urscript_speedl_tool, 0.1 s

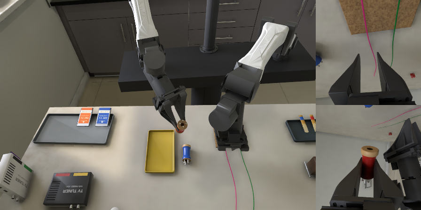R 18 519 380, 43 44 -79, 89 -5 46, 22. L 167 624 360, -1 92 -38, 100 -3 -9, 32. Camera 671, -7 74 67, 100 10 0

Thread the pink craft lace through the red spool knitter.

speedl(in_tool([-0.008, 0.002, 0.002, -0.02, -0.03, -0.02]), a=5) # right
rq_move(213) # right
speedl(in_tool([0.000, 0.000, 0.000, -0.02, -0.01, -0.03]), a=5) # left
rq_move(146) # left
